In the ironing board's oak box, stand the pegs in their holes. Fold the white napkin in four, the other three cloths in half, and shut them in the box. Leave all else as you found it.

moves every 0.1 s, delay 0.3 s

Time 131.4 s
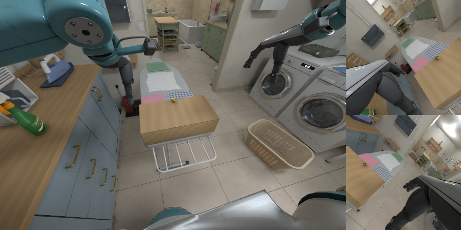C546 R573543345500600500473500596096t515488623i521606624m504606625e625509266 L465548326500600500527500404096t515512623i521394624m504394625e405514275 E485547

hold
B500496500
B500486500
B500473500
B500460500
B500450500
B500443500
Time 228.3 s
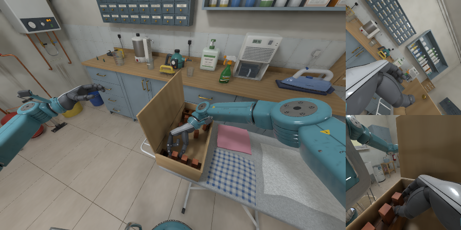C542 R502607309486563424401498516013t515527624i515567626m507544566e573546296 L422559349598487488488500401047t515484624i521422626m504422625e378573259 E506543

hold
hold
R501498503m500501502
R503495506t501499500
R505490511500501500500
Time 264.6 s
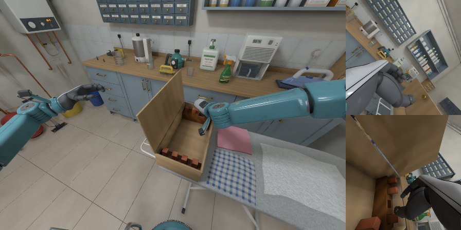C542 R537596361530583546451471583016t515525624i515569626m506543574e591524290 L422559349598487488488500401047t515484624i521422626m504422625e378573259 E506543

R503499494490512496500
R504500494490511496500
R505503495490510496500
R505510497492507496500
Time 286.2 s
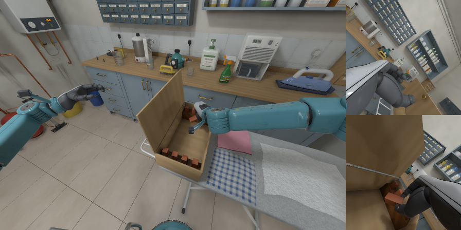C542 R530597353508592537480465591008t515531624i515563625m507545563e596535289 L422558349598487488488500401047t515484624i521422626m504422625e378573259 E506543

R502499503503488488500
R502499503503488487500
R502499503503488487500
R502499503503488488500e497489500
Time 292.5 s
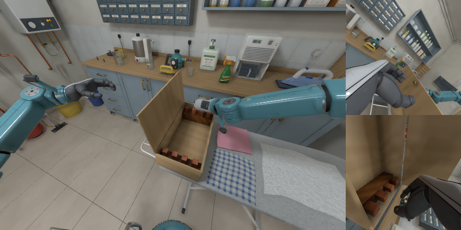C542 R539588366532558575409499540014t515526624i516567625m506544574e599521285 L440552341593508463463500407051t515486624i521420626m504420625e380569268 E506543

R510495486495510512500 L521493485504509515500i500498500m500498500
R510495486495511511500 L519493486504508516500t500502500i500497500m500498500
R510495487495511511500 L515494487504506516500i500498500m500498500
R510495486495511511500 L512495487504504516500t500502500i500498500m500498500
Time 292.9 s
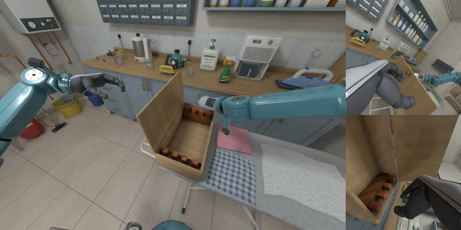C542 R542585361532567567415489551014t515526624i516567625m506543574e603522282 L448549335584526452451496413056t515489624i521418626m504418625e381565272 E506543

R511495485495511511500e511497489 L511496488504504517500m500498500e500493504
R511494485494511511500 L509497489505503517500t500503500i500498500m500498500e502484510
R511495486494511511500 L507497491505502517500t500502500i500498500m500498500
R511495485494511510500 L504496492506500517500t500502500i500497500m500498500
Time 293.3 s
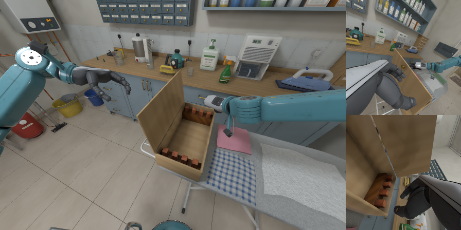C542 R547584354530577557427480565014t515526624i516567625m506543574e608522278 L455547329570547447445488417060t515490624i521416626m504416625e381558277 E506543

R511495484494511510500 L502497493506499516500i500498500m500498500
R512494484494511510500 L500496494507498516500t500502500i500498500m500498500
R513494484494511510500 L499496495507498516500t500502500
R513494483493511509500 L498495496507497516500t500503500i500498500m500498500
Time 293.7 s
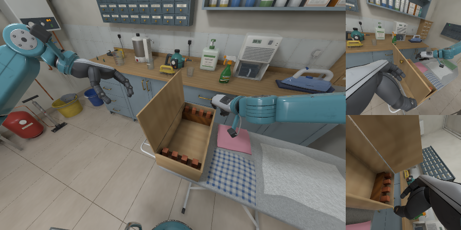C542 R552581347525586544444476579014t515526624i516567625m506543574e614520272 L457547324552569450448480417065t515493624i521413626m504413625e383550282 E506543

R513495482493512509500 L496494497508495515500
R513494482493512509500 L495493498508494514500t500503500i500498500m500497500
R514494481493512509500 L494493499509494514500t500502500m500498500
R515494481492512508500e510495482 L493492499509493514500t500502500i500498500m500498500
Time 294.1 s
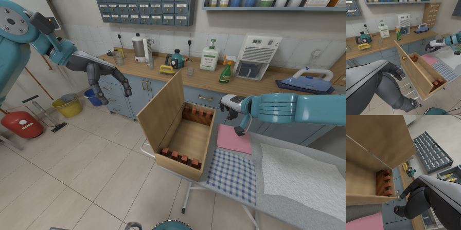C542 R556579340519592534459476588014t515526624i516567625m506543574e618520267 L456546323538583458455477414069t515495624i521411626m504412625e384545284 E506543

R515494480492512508500 L492491499509493513500e500484501
R515493479492512507500 L491489500510492512500t500502500i500498500m500498500e498480498
R516493478492512507500 L491488500511491511500i500498500e497479496
R516494477492512506500 L491488500511491510500t500502500i500498500m500498500e497479495
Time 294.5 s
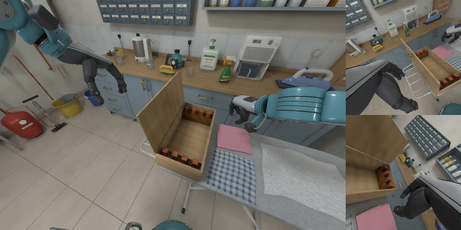C542 R562577331511597521479482596014t515526624i516567625m506543574e623519259 L453543323523593473468481407073t515497624i521409626m504409625e385539286 E506543

R516494477492512505500 L491488500511492510500e498479495
R514494481493510504500 L492489501509493509500i500499500e498482496
R510496487495506502500 L494493500506495506500t500501500m500499500e499488498
R505498493497503501500 L497497500503497503500e500493497
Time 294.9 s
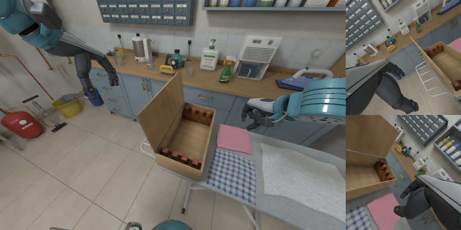C542 R568574322503600508498492600014t515526624i516567625m506543574e627520251 L449538324509599490483491402077t515499624i521407626m504407625e384531285 E506543

L499499501
R500499500500501500500
R500500500
hold
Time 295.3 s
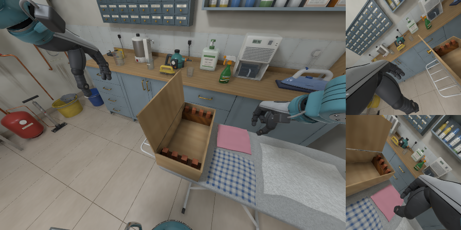C542 R573573315500600500508500600014t515526624i516567625m506543574e630520246 L446535324500600500491500400080t515501624i521406626m504406625e383525283 E506543

B500498499
B498491496
B496481492
B495471487
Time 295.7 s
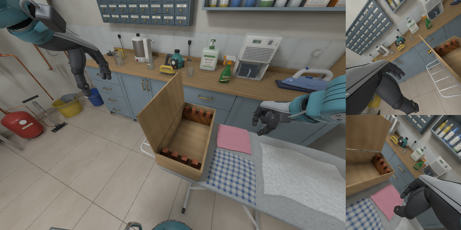C542 R573573315500600501509499600014t515526624i516567625m506543574e630520246 L446535324500600500491500400080t515501624i521406626m504406625e383525283 E506543

B493462483
B492454480
B490448477
L501499499 B489443474
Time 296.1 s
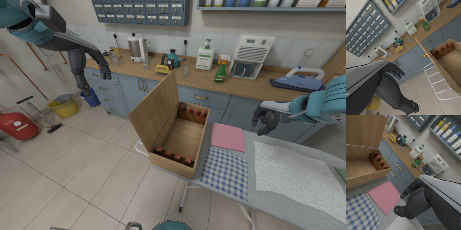C542 R573573315500600501509499600014t515526624i516567625m506543574e632520244 L446535324500600500491500400080t515501624i521406626m504406625e387525283 E506543

B488439472
B487436471
B487435471
B487435471
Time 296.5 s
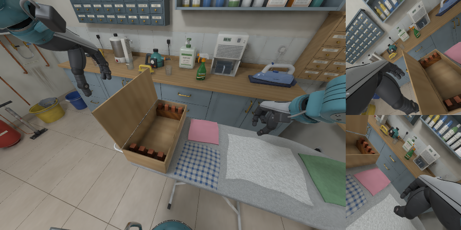C542 R573573315500600501509499600014t515526624i516567625m506543574e633520243 L446535324500600500491500400080t515501624i521406626m504406625e388525283 E506543

B488437471
R500500500 B489440473
B489445475
B490451478
